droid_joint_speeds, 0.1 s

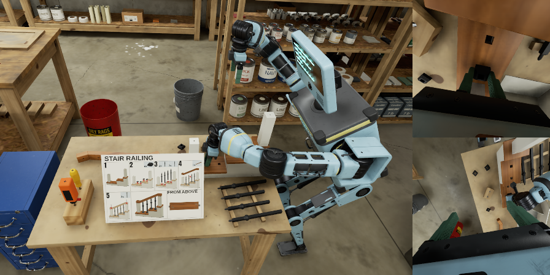R joints 167 31 -94 75 -58 115 -130, 503 -210 459, 1 0 -100, 0 100 0, 110. L joints 124 2 -98 62 84 -78 61, 633 -17 73, 18 1 -98, 1 100 1, 31. Torso joints 287. Base. Camera 800 910 1058, -12 -74 -66, -99 11 7

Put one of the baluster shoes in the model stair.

[0.00, 0.00, 0.00, -0.01, 0.00, 0.00, -0.01, 0.00, -0.05, 0.00, -0.02, 0.00, -0.04, 0.04, 0.01, 1.00, 0.000, 0.000, 0.000, 0.00]
